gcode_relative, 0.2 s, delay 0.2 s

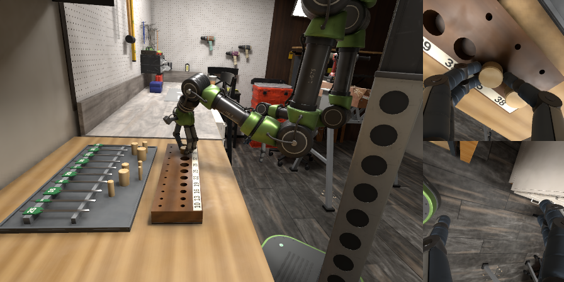R 416 -230 691, 37 -5 -93, 84 -41 36, 126, tips 0 -75 146, 12 74 147, -12 74 147. L 457 303 849, -7 2 -100, 97 -22 -7, 30, tips 0 22 143, 12 -26 147, -12 -25 147. Base. Camera -89 927 1177, 53 -78 -34, -81 -58 6

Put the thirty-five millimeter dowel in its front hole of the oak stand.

T2 G91 G1 X0.9 Y0.4 Z3.6 A0.0 B0.0 C0.0 S31.4
